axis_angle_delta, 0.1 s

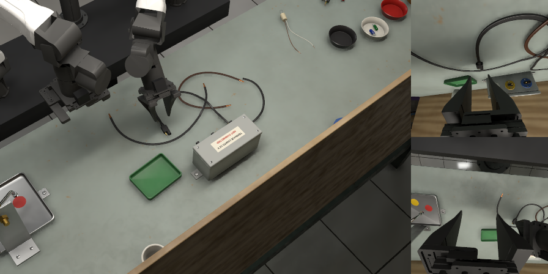R 287 -190 164, 1 2 -100, 1 100 2, 75. L 388 2 49, 63 -11 -77, 18 98 2, 36. Camera 1050 -470 1224, -39 37 -84, 63 78 6

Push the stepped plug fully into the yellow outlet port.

right position: 0.0 0.0 0.0; rotation: -0.16 0.73 -0.66 0.1
left position: 0.7 -0.1 -1.7; rotation: 0.27 0.82 0.50 1.0
